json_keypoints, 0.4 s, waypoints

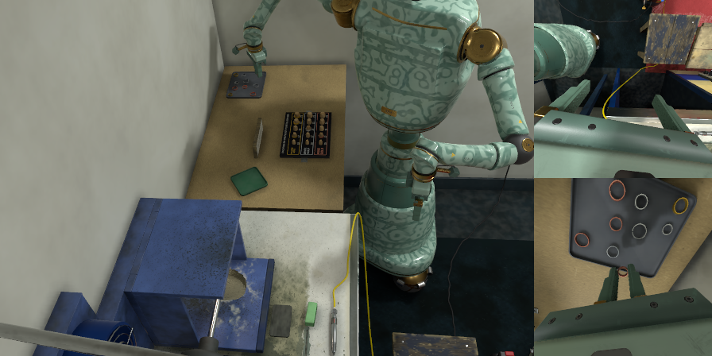R 67 -685 59, -1 0 -100, -45 -89 0, 18. L 414 263 139, 0 0 -100, 93 37 0, 110. Base. Camera 1426 642 1358, -49 -49 -72, -63 77 -10
{"right": {"points": [67.6, -685.2, 179.3, 75.3, -668.2, 59.3, 58.1, -701.9, 59.4]}, "left": {"points": [414.6, 261.9, 259.1, 474.6, 286.4, 138.9, 353.7, 238.7, 139.2]}, "base": [0.0, 0.0, 0.000]}

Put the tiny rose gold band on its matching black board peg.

{"right": {"points": [127.5, -539.5, 189.7, 131.9, -531.0, 69.7, 122.9, -548.8, 69.7]}, "left": {"points": [415.0, 262.0, 258.9, 474.8, 286.4, 138.7, 353.9, 238.7, 139.1]}, "base": [0.0, -0.2, 0.000]}
